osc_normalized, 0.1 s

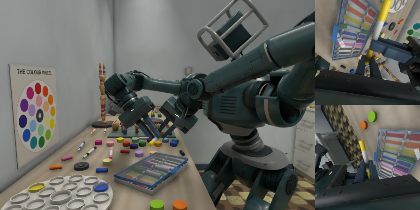R 420 37 149, -44 47 -76, 54 -54 -65, 11. L 374 8 149, 19 -66 -72, 54 -54 64, 14. Base. Camera 720 593 331, -48 -87 -13, -87 48 1

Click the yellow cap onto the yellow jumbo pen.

[0.006, 0.007, 0.004, 0.000, 0.000, 0.000, 1.00, -0.012, -0.006, -0.001, 0.003, -0.004, 0.007, 0.54, 0.000, 0.000, 0.000]
